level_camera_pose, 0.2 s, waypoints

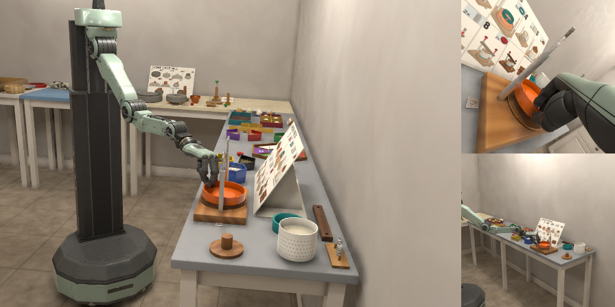R -48 555 1441, 20 90 -39, 70 -41 -59, 0, tips 17 45 147, 28 62 149, 7 64 149, -14 52 67. Base. Camera 632, 2 29 96, 100 -5 0
R488639610520590461570459441000t500500500i500500500m500500500r500500500 B500500500

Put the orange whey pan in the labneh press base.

R488639611521589459569457442000t503524490i498484493m500486492
